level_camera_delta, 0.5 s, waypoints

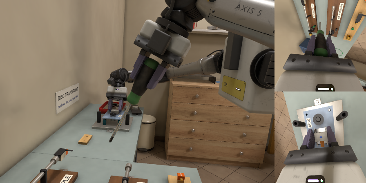R -90 280 941, -5 82 -58, -100 0 9, 37. L 19 57 420, -42 91 4, 86 41 -31, 29. Base. Camera 350, 1 20 98, 100 -5 0

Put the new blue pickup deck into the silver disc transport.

R499508500501501501519 L501500500500500500471 B500500500
